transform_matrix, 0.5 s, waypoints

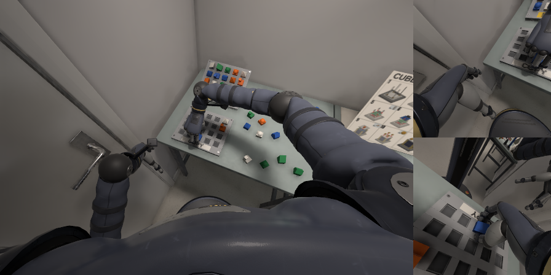R 462 -31 26, 0 -1 -100, -85 52 0, 31, tips 15 23 124, 24 69 125, 6 69 125, -10 43 56, -22 42 51. L 355 154 93, -5 -32 -94, -91 -37 17, 96, tips 15 12 123, 21 -106 124, 4 -106 125, -13 -107 122, -28 -104 102. Base. Camera 114 -11 653, 47 -8 -88, -17 -99 0
right matrix: -0.524 -0.852 0.000 0.462 -0.852 0.524 -0.009 -0.031 0.007 -0.004 -1.000 0.026; gripper: 0.031; thumb: 0.015 0.023 0.124; index: 0.024 0.069 0.125; middle: 0.006 0.069 0.125; ring: -0.010 0.043 0.056; little: -0.022 0.042 0.051
left matrix: 0.401 -0.915 -0.047 0.355 -0.872 -0.366 -0.324 0.154 0.279 0.171 -0.945 0.093; gripper: 0.096; thumb: 0.015 0.012 0.123; index: 0.021 -0.106 0.124; middle: 0.004 -0.106 0.125; ring: -0.013 -0.107 0.122; little: -0.028 -0.104 0.102
base: 0.000 0.000 0.000

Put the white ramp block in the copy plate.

right matrix: -0.524 -0.852 0.000 0.462 -0.852 0.524 -0.009 -0.032 0.008 -0.004 -1.000 0.055; gripper: 0.035; thumb: 0.015 0.021 0.124; index: 0.024 0.073 0.125; middle: 0.006 0.072 0.125; ring: -0.010 0.042 0.060; little: -0.022 0.041 0.054
left matrix: 0.402 -0.915 -0.047 0.355 -0.872 -0.366 -0.324 0.154 0.279 0.171 -0.945 0.093
